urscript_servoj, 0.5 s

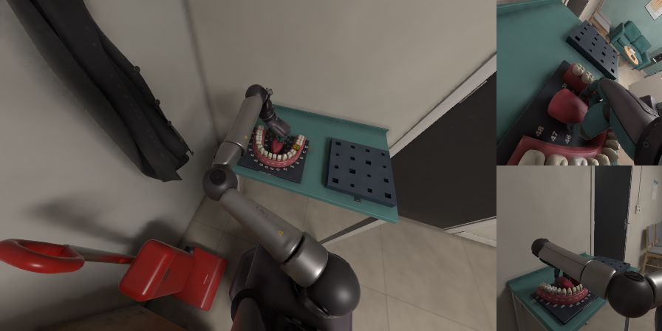R joints -69 82 -95 67 47 98 86, 544 225 848, -1 0 -100, 0 -100 0, 32, tips 15 15 124, 16 78 125, 6 45 63, -10 42 56, -22 42 51. Torso joints 542. Base. Camera 9 180 1415, 52 19 -83, 34 -94 0
servoj([-1.2081, 1.4266, -1.6624, 1.1609, 0.8257, 1.7079, 1.5048])
rq_move(170)
set_thumb([0.015, 0.015, 0.124])
set_index([0.016, 0.078, 0.125])
set_middle([0.006, 0.045, 0.063])
set_ring([-0.010, 0.042, 0.056])
set_little([-0.022, 0.042, 0.051])
set_torso([0.542])
set_base([0.000, 0.000, 0.0000])

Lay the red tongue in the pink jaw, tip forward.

servoj([-1.2117, 1.4382, -1.6501, 1.1684, 0.8309, 1.6935, 1.5132])
rq_move(205)
set_thumb([0.016, 0.016, 0.124])
set_index([0.016, 0.077, 0.125])
